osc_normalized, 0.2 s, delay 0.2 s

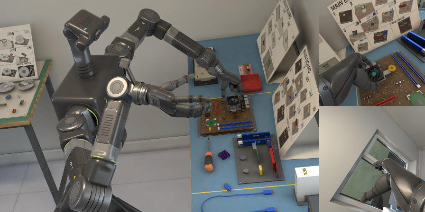R 455 -266 652, 87 49 1, 49 -87 -5, 96, tips 15 -12 123, 21 106 124, 4 106 125, -13 107 122, -28 104 102. L 413 460 78, 3 -22 -97, -98 -21 2, 38, tips 14 -10 125, 15 -81 126, 7 -44 64, -10 -43 56, -22 -41 51. Base. Camera 751 -1354 1435, -29 76 -59, 96 24 -16

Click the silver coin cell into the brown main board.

[-0.002, 0.000, 0.001, 0.000, 0.000, 0.000, -1.00, 0.000, 0.000, 0.000, 0.000, 0.000, 0.000, 0.000, 0.000, 0.000, 0.000, 0.000, 0.000, 0.000, 0.000, 0.000, -0.001, -0.002, 0.090, 0.000, 0.000, 0.000, 0.21, 0.000, 0.000, 0.000, 0.000, 0.000, 0.000, 0.000, 0.002, 0.024, 0.000, 0.014, 0.014, -0.001, 0.000, 0.026, 0.000, 0.000, 0.000]
